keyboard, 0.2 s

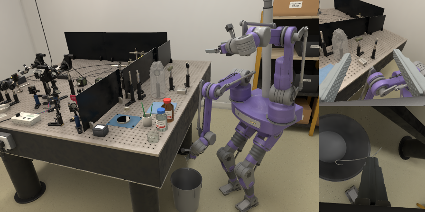R 138 1114 1370, -24 81 54, 11 -53 84, 0. L 259 283 1182, -30 23 93, 90 -26 36, 80. Camera 1576, -3 45 89, 100 6 0

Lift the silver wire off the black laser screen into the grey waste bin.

R> f24 s1 L> a1 f24
